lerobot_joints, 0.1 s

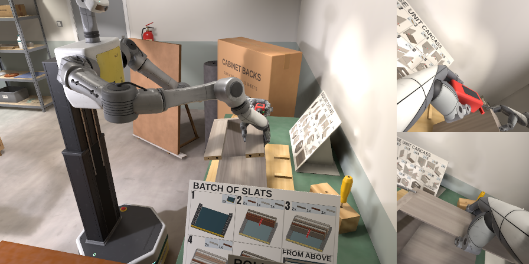R joints 72 56 -68 86 72 -59 54, 791 -253 1007, -12 21 -97, 99 -2 -12, 30, tips 15 26 133, 26 77 133, 6 68 133, -11 74 130. L joints 41 19 -12 71 100 -38 25, 809 44 1007, -1 -100 6, -100 1 0, 35, tips 15 -27 133, 23 -78 136, 7 -78 136, -12 -66 130. Torso joints 860. Base. Camera 798 -1183 1509, -20 87 -45, 98 21 -3
{"right_j1.pos": 72.1, "right_j2.pos": 56.3, "right_j3.pos": -68.3, "right_j4.pos": 86.0, "right_j5.pos": 71.6, "right_j6.pos": -58.8, "right_j7.pos": 54.3, "right_grip.pos": 29, "right_thumb_x.pos": 14.7, "right_thumb_y.pos": 26.3, "right_thumb_z.pos": 133.1, "right_index_x.pos": 25.8, "right_index_y.pos": 77.2, "right_index_z.pos": 133.4, "right_middle_x.pos": 6.4, "right_middle_y.pos": 68.2, "right_middle_z.pos": 132.6, "right_ring_x.pos": -11.3, "right_ring_y.pos": 74.3, "right_ring_z.pos": 129.7, "left_j1.pos": 41.0, "left_j2.pos": 18.6, "left_j3.pos": -12.1, "left_j4.pos": 71.4, "left_j5.pos": 100.1, "left_j6.pos": -37.6, "left_j7.pos": 25.4, "left_grip.pos": 34, "left_thumb_x.pos": 14.8, "left_thumb_y.pos": -26.8, "left_thumb_z.pos": 133.0, "left_index_x.pos": 22.7, "left_index_y.pos": -78.3, "left_index_z.pos": 135.7, "left_middle_x.pos": 7.4, "left_middle_y.pos": -77.9, "left_middle_z.pos": 136.3, "left_ring_x.pos": -12.1, "left_ring_y.pos": -66.3, "left_ring_z.pos": 130.4, "t1.pos": 860.0, "forward.pos": 0.0, "left.pos": 0.0, "turn_left.pos": 0.0}

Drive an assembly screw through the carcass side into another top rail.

{"right_j1.pos": 72.0, "right_j2.pos": 56.7, "right_j3.pos": -68.2, "right_j4.pos": 86.8, "right_j5.pos": 70.7, "right_j6.pos": -58.4, "right_j7.pos": 55.0, "right_grip.pos": 15, "right_thumb_x.pos": 22.7, "right_thumb_y.pos": 77.3, "right_thumb_z.pos": 107.1, "right_index_x.pos": 22.2, "right_index_y.pos": 48.5, "right_index_z.pos": 124.6, "right_middle_x.pos": 5.8, "right_middle_y.pos": 64.7, "right_middle_z.pos": 131.1, "right_ring_x.pos": -11.3, "right_ring_y.pos": 69.1, "right_ring_z.pos": 128.8, "left_j1.pos": 40.9, "left_j2.pos": 18.9, "left_j3.pos": -12.5, "left_j4.pos": 72.0, "left_j5.pos": 99.5, "left_j6.pos": -37.2, "left_j7.pos": 26.1, "left_grip.pos": 20, "left_thumb_x.pos": 25.7, "left_thumb_y.pos": -76.6, "left_thumb_z.pos": 108.0, "left_index_x.pos": 21.5, "left_index_y.pos": -44.4, "left_index_z.pos": 124.3, "left_middle_x.pos": 6.2, "left_middle_y.pos": -57.6, "left_middle_z.pos": 128.2, "left_ring_x.pos": -11.1, "left_ring_y.pos": -65.2, "left_ring_z.pos": 130.4, "t1.pos": 860.3, "forward.pos": 0.0, "left.pos": -0.1, "turn_left.pos": 0.0}
